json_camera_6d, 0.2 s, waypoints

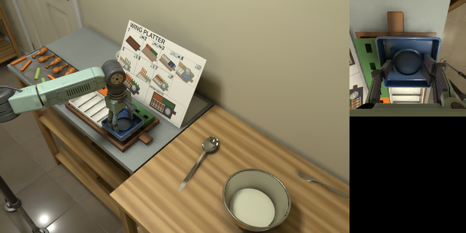R -203 21 1295, 0 68 73, -66 55 -51, 73. Base. Camera 1035, 0 -68 -74
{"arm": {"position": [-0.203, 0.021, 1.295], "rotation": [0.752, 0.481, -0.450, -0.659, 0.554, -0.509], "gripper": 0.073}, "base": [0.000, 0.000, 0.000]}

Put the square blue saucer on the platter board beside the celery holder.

{"arm": {"position": [-0.203, 0.024, 1.298], "rotation": [0.752, 0.481, -0.450, -0.659, 0.554, -0.510], "gripper": 0.065}, "base": [0.000, 0.000, 0.000]}
